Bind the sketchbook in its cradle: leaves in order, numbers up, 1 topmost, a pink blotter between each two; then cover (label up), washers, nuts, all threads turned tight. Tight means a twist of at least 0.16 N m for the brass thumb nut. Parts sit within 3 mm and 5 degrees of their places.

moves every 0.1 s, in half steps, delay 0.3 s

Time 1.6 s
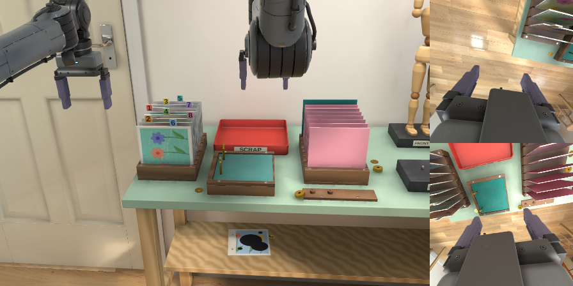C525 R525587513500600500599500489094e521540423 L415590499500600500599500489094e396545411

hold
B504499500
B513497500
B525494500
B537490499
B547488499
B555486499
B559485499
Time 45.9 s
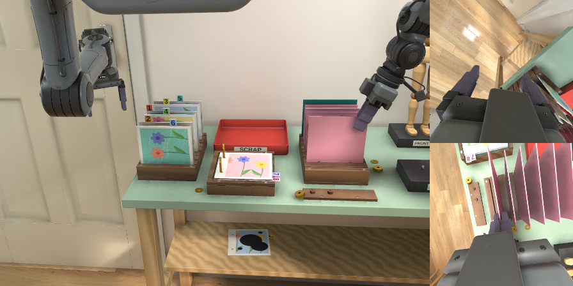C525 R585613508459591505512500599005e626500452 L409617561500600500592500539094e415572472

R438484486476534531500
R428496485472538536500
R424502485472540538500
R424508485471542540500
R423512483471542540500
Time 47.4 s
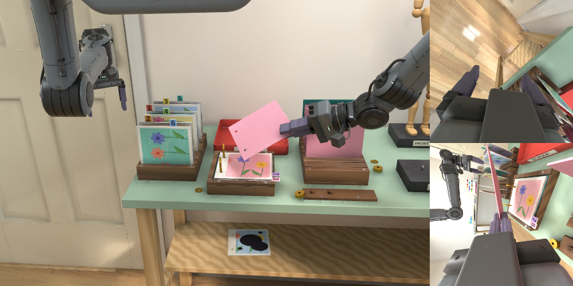C525 R533612499411531532540588526005e621517449 L409617561500600500592500539094e415572472

R472528499486520518500
R486528500493510509500
R496524500
R500518500500502500500
R500510500
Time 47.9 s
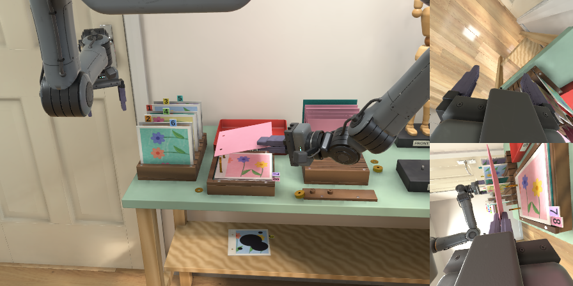C525 R520619498416518551520598498005e611535442 L409617561500600500592500539094e415572472

R500504500
hold
hold
hold
R500504500
R500510498500498500500
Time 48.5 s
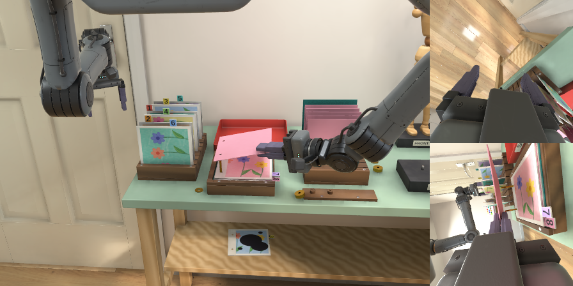C525 R520622498417518552520598498005e609539442 L409617561500600500592500539094e415572472

R498514498
R498518500
R500522500
R502526500
R500526500
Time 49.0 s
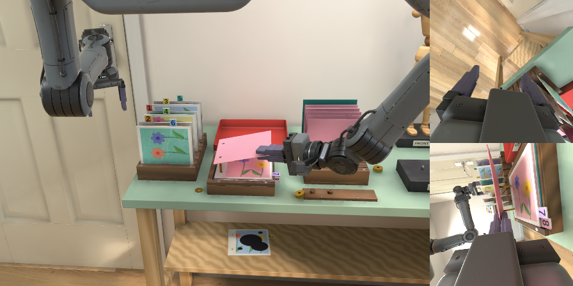C525 R520625497416518551519598498005e608540442 L409617561500600500592500539094e415572472

R500526500
R500526500
R500524500
R500514500
hold
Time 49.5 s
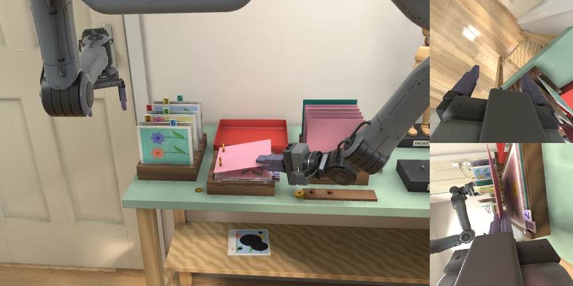C525 R520632497416518551519598498005e604544442 L409617561500600500592500539094e415572472

hold
R500500500
hold
R500500500500500500511
hold
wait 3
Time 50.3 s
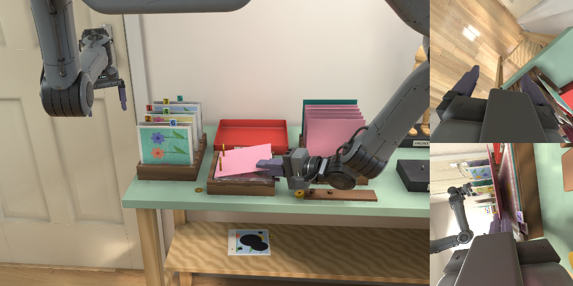C525 R520634497416518551520598498005e602547442 L409617561500600500592500539094e415572472

hold
hold
R507500495
R517500490
R534500480
R545498472
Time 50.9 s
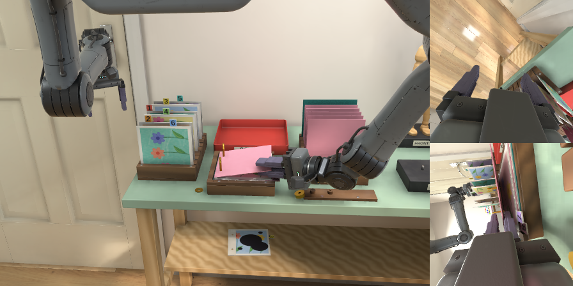C525 R520634497416518551520598498016e602547442 L409617561500600500592500539094e415572472

R540490469503494496500
R529478472509488489500
R503460479516478482500e544448529
R480444482521468473500
R464436488526462469500
